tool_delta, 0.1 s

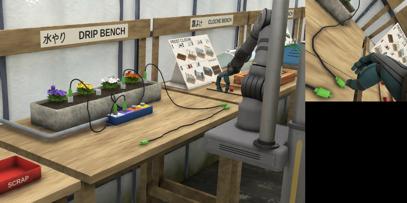R 354 498 2068, 5 100 2, -61 1 79, 24, tips 13 20 104, 20 58 106, 5 57 105. Base. Camera 580, 1 26 96, 100 -3 0

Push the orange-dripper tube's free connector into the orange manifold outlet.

R501500513500500500501t500500500 B500500500
